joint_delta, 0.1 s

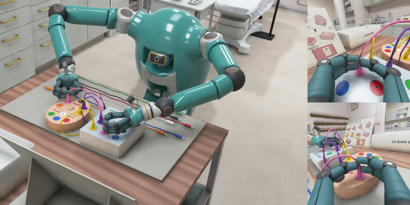R joints 103 79 -99 110 118 28 68, 643 -143 89, 77 64 -6, 63 -77 -7, 0, tips 0 -9 129, 12 3 132, -12 11 131. L joints 103 63 -85 83 -93 -3 -90, 751 97 105, 73 -66 -19, -68 -72 -14, 0, tips 0 10 131, 12 -6 128, -12 -8 133. Torso joints 394. Base. Camera 1681 721 912, -77 -36 -53, -47 88 9

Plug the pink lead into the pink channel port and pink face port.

R478489501487474512517500t500514491i500488491m500488493 L507490464483421468586499t500484488i500504497m500518490 T495 B500500500
